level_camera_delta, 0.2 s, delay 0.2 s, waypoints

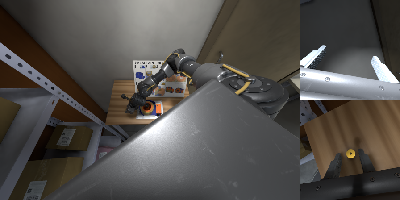R -176 706 329, -52 85 10, 19 0 98, 41. L -4 -269 394, 46 2 89, 71 60 -38, 110. Base. Head -36 60. Camera 749, 0 87 50, 100 0 0

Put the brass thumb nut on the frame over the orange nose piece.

R492517502500487500500 L499500500500500500500 B500500500
